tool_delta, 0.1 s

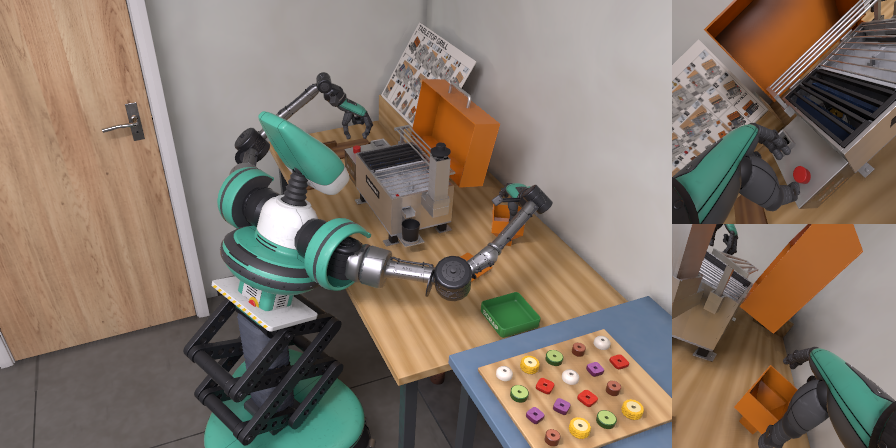R 482 1119 1613, -5 94 34, -3 -35 94, 96, tips 15 -13 123, 24 106 124, 7 107 125, -10 40 66, -21 39 60. L 34 1055 2011, 0 100 -3, -99 -1 -15, 41, tips 15 -19 124, 24 -74 126, 7 -75 125, -10 -40 66, -22 -39 60. Base. Camera 1265, -2 58 81, 100 4 0

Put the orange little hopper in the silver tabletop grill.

R495513501516497510500t500500501i500499500m500500500r500500499l500500500 L500500500500500500499t500500500i500499500m500500500r500500499l500500500 B500500500
